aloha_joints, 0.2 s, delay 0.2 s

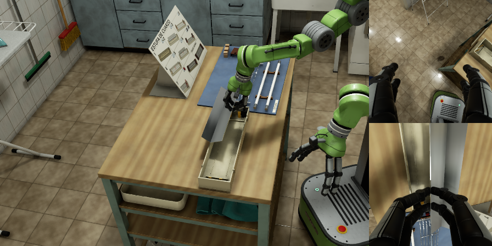R joints -12 -8 64 45 25 -109 76, 571 -139 137, 22 -14 -97, 84 -48 26, 0, tips 18 -4 145, 18 6 145, -18 6 145, -18 -5 145. L joints 30 -21 71 75 52 -125 119, 505 399 274, 43 8 -90, 21 -98 1, 126, tips 18 74 147, 18 -74 147, -18 -74 147, -18 74 147. Torso joints 785. Base. Camera 973 1167 1246, -11 -75 -65, -97 23 -10
[0.523, -0.369, 1.245, 1.308, 0.909, -2.174, 2.085, 1.00, 0.018, 0.074, 0.147, 0.018, -0.074, 0.147, -0.018, -0.074, 0.147, -0.018, 0.074, 0.147, -0.210, -0.135, 1.112, 0.780, 0.431, -1.900, 1.321, 0.00, 0.018, -0.004, 0.145, 0.018, 0.006, 0.145, -0.018, 0.006, 0.145, -0.018, -0.005, 0.145, 0.785, 0.000, 0.000, 0.000]

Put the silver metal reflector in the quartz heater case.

[0.525, -0.368, 1.258, 1.302, 0.920, -2.189, 2.095, 1.00, 0.018, 0.074, 0.147, 0.018, -0.074, 0.147, -0.018, -0.074, 0.147, -0.018, 0.074, 0.147, -0.388, 0.122, 0.993, 0.581, 0.382, -1.860, 1.473, 0.00, 0.018, 0.024, 0.125, 0.018, -0.034, 0.113, -0.018, -0.034, 0.113, -0.018, 0.035, 0.114, 0.781, 0.000, 0.000, 0.000]
